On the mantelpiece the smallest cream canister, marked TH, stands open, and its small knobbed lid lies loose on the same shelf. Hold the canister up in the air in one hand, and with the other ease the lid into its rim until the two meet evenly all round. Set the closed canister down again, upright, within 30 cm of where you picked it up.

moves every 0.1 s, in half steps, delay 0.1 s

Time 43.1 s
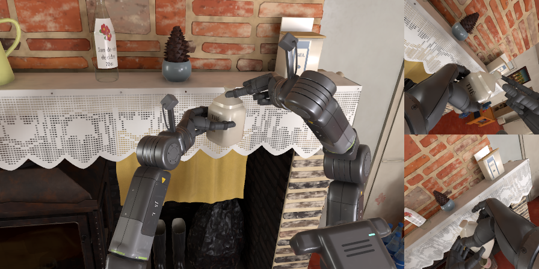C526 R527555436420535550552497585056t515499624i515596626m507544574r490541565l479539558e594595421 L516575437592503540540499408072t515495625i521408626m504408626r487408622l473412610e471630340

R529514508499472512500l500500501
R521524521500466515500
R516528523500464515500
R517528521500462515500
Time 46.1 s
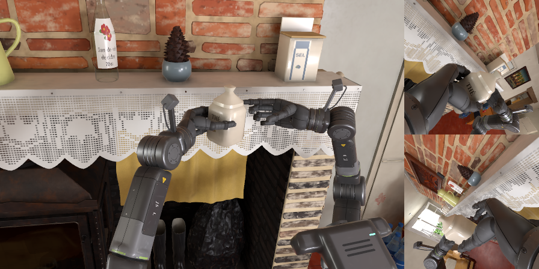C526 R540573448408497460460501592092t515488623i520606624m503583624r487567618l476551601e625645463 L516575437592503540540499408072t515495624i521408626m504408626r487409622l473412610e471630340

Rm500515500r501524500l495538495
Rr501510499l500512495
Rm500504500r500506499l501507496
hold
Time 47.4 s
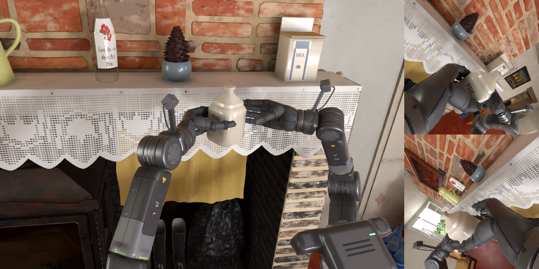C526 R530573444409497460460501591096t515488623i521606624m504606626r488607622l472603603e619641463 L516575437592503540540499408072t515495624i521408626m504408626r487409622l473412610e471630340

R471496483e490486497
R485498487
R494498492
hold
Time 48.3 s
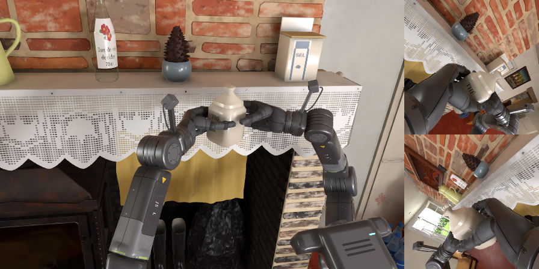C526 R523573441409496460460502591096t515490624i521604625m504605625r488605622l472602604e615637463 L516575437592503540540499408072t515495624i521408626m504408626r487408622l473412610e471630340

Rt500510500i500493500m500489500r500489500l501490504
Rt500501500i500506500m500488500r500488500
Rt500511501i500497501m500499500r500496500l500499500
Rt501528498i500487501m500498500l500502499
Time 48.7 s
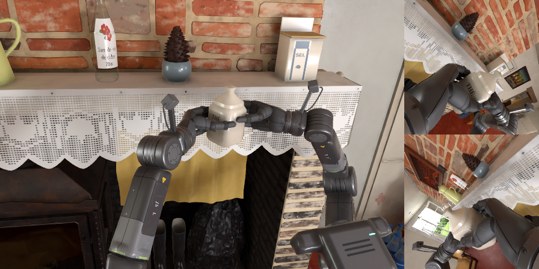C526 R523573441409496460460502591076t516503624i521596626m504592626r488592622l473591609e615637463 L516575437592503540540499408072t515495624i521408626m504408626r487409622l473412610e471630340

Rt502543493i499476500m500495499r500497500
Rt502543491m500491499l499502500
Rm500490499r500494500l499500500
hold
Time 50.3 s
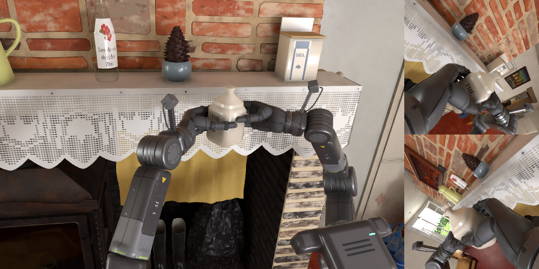C526 R523573441409497460460502591072t515506625i521593626m504593625r487594621l472593608e616637463 L516574437592503540540499408089t515504624i521400625m503401626r487402622l473404607e471630340

Rt502538493i500482501 L497498495t500504499i500498499m501498499r500495500l499495497
Rt503539493m500490500 L488498490t500506499i500495499m500496500r501493500l499494497
R501496496m500490499 L475498485l499492496
R501494498r501494500 L454496472
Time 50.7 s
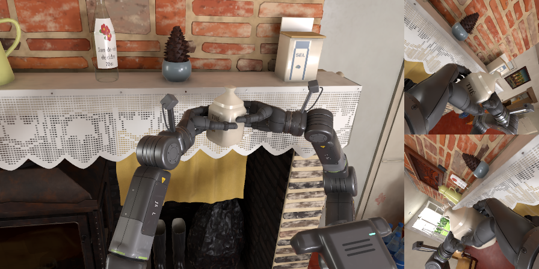C526 R523573441409496460460502591072t515507624i521593626m504593625r487594622l472593608e616637463 L515575437592503540540499408096t515509624i521396625m504396625r487396622l473402605e470630340

R501492504502504501500 L436494461r500499500
R505484520502512501500 L429496450l500498499
R510474538501520498500 L438498449
R516460561501528498500t502538493 L457496454
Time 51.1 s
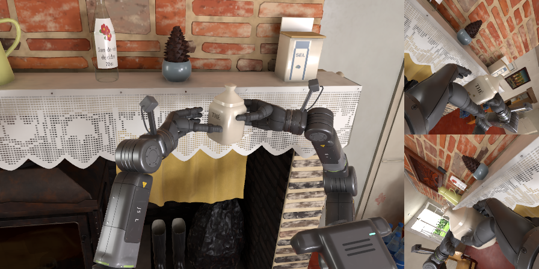C526 R523572443407497463462501593072t515506625i521593626m504593625r487594622l472592608e615637463 L505574431592503540540499408096t515512623i521396625m504393626r488393622l472396602e466632336

R520450574500536500500 L476498468
R521448585500540500500 L493498481
R521448587501542498500
R519448587502542499500
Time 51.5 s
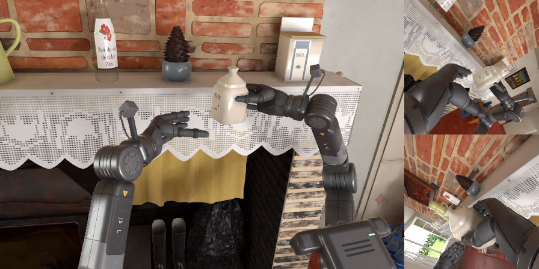C526 R526564458401498484484502599072t515506625i521593626m504593625r487594622l472592608e613632461 L498574425592503540540499408096t515512623i521396625m504393626r488393622l472396602e463634332

R517446584502542501500 L499498496
R515448584500540500500e479460477
R513450585500540500500
R509458590502538499500
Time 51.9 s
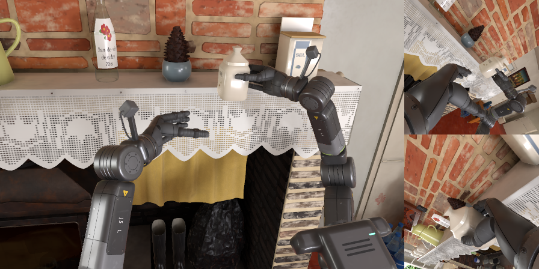C526 R530554477401499511511501599072t515506625i521593626m504593625r487594622l472592608e609624457 L498574425592503540540499408096t515512623i521396625m504393626r488393622l472396602e463634331

R499472596502536499500
R492486602500534500500
R482496605500532500500
R478500604502530501500
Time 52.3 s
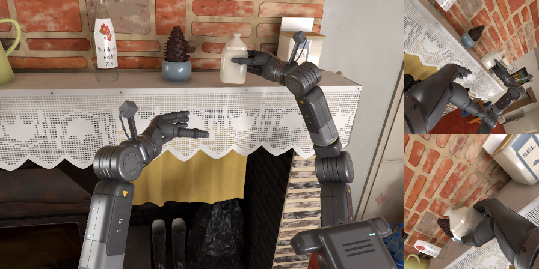C526 R530549498406500535535501594072t515506625i521593626m504593625r487594622l472592608e603619454 L498574425592503540540499408096t515512623i521396625m504393626r488393622l472396602e463634332

R476502599502528501500
R471504585502522501500
R462508572502516501500
R456510552502510501500t502537494l499500500
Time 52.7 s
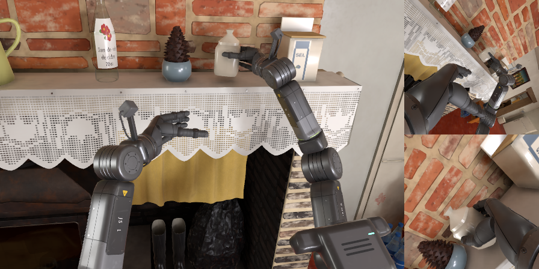C526 R526550519414501551551500586072t515506625i521593626m504593625r487594622l472592608e592616452 L498574425592503540540499408096t515512623i521396625m504393626r488393622l472396602e463634331

R457512535
R465508519
R476504510
hold
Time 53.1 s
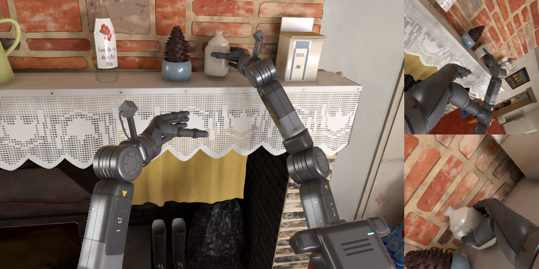C526 R518553528416500555555500584072t515506625i521593626m504593625r487593621l472593608e582616450 L498574425592503540540499408096t515512623i521396625m504393626r488393622l472396602e463634331

hold
hold
hold
hold
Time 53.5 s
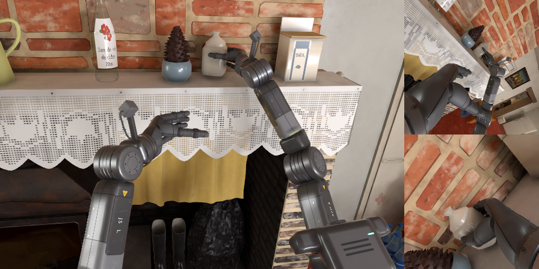C526 R517553529416500555555500584072t515506625i521593626m504593625r487593621l472593608e580616449 L498574425592503540540499408096t515512623i521396625m504393626r488393622l472396602e463634331

R500496494
hold
R500494492
hold
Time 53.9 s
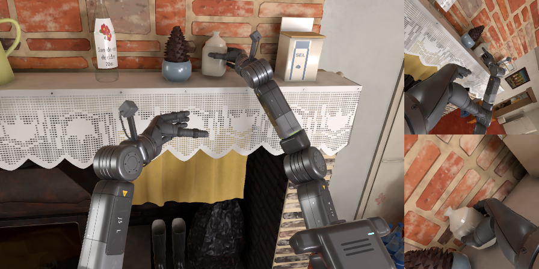C526 R517553529416500555555500584072t515506625i521593626m504593625r487593621l472593608e580616449 L498574425592503540540499408096t515512623i521396625m504393626r488393622l472396602e463634331

hold
hold
R501502496
R501508496498500501500
R501512496
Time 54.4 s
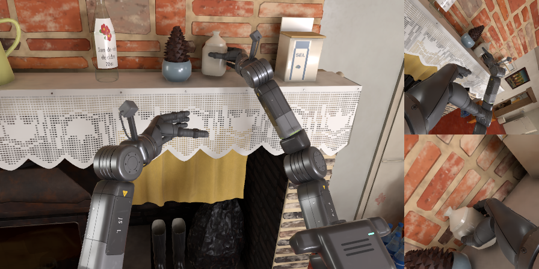C526 R517553529416500555555500584072t515506625i521593626m504593625r487593621l472593608e580616449 L498574425592503540540499408096t515512623i521396625m504393626r488393622l472396602e463634331

R501512496t502537493r500494500l501499500
R501510496
hold
R502500494
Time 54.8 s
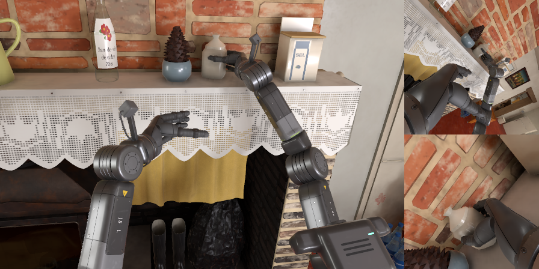C526 R517556529416500555555501584072t515506625i521593626m504593625r487593621l472593608e583617452 L498574425592503540540499408096t515512623i521396625m504393626r488393622l472396602e463634331

hold
Rt502535494i500483501m501492500
R501498496t502534495i500484501
hold
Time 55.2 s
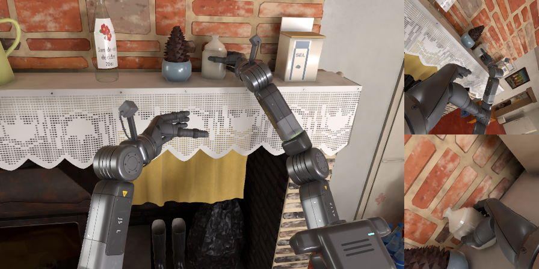C526 R517556529416500555555501584072t515506625i521593626m504593625r487593621l472593608e583618452 L498574424592503540540499408096t515512623i521396625m504393626r488393622l472396602e463634331

Rt500517499i500492501m500496500r500497500
Rt499500500i499500500m499500500r499500500l499500500
Rt500499500i500501500m500501500r500501500l500501500
Rt500499500i500502500m500502500r500502500l500502499
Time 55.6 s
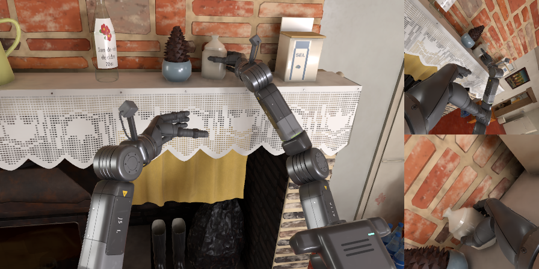C526 R517556529416500555555501584073t515505625i521594626m504593625r487593621l472593608e583618452 L498574425592503540540499408096t515512623i521396625m504393626r488393622l472396602e463634332

Ri500502500m500503500r500503500l500503499
Rt500499500i500503500m500503500r500503500l500502499
Rt500490499i500508499m500508500r500508500l500507497
Rt500487499i500508499m500508500l500507497
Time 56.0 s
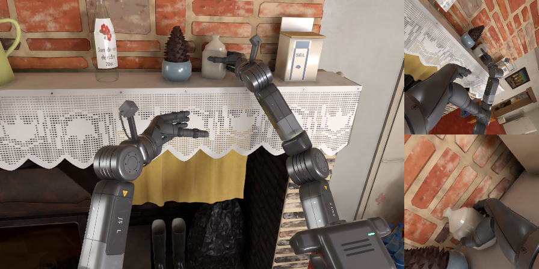C526 R517556529416500555555501584079t515502624i521597626m504596625r487596621l472594607e583618452 L498574425592503540540499408096t515512623i521396625m504393626r488393622l472396602e463634332

Rt500491500i500506499m500505500
Rt500498500i500501500m500500499r501500500l499502499
R505496491t500498500i500501500m500503500r500504500l499504498
R512496487t500496499r500504500l499505497
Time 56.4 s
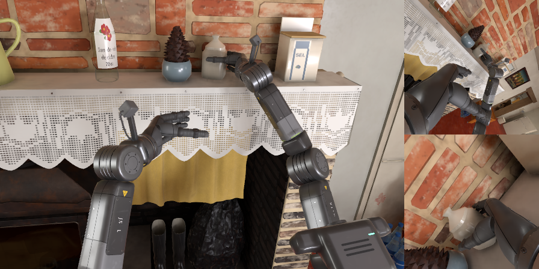C526 R517556529416500555555501584096t515491624i521605625m504603625r487603621l473600605e583618452 L498574425592503540540499408096t515512623i521396625m504393626r488393622l472396602e463634331

R526494481
R542494470
R558490458l500502499
R571490450
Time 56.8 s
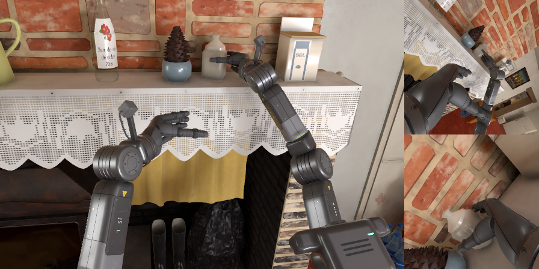C526 R521556526416500555555501584096t515487623i521604625m504606625r487607621l472602603e588619454 L498574425592503540540499408096t515512623i521396625m504393626r488393622l472396602e463634331

R574488446
R571490450
R556490458
R538492469
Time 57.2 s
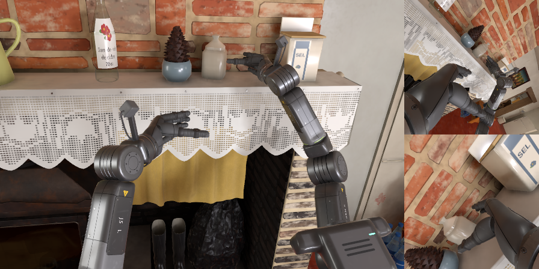C526 R535555517416500555555501584096t515487623i521604625m504606625r487607621l472604602e600621456 L499574425592503540540499408096t515512623i521396625m504393626r488393622l472396602e463634331

R520494481
R509496490
hold
hold
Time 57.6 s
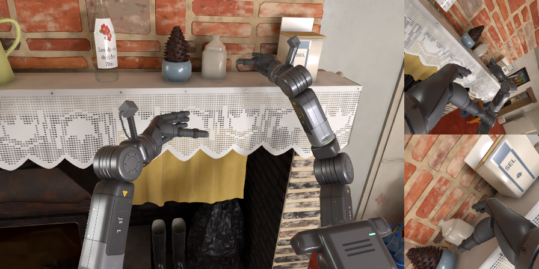C526 R540554514416500555555501584096t515487623i521604625m504606625r487607621l472604602e605622456 L498574425592503540540499408096t515512623i521396625m504393626r488393622l472396602e463634331

hold
hold
hold
hold
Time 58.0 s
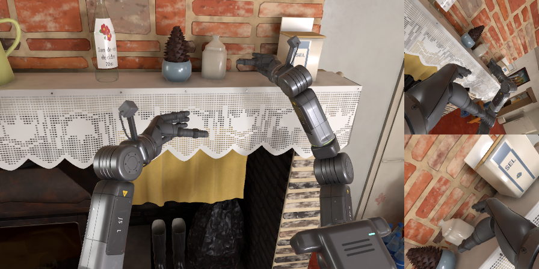C526 R540554514416500555555501584096t515487623i521604625m504606625r487607621l472604602e605622456 L498574425592503540540499408096t515512623i521396625m504393626r488393622l472396602e463634332

hold
hold
hold
hold
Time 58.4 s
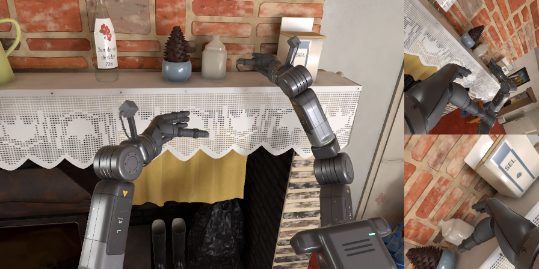C526 R540554514416500555555501584096t515487623i521604625m504606625r487607621l472604602e605622456 L498574425592503540540499408096t515512623i521396625m504393626r488393622l472396602e463634332

done
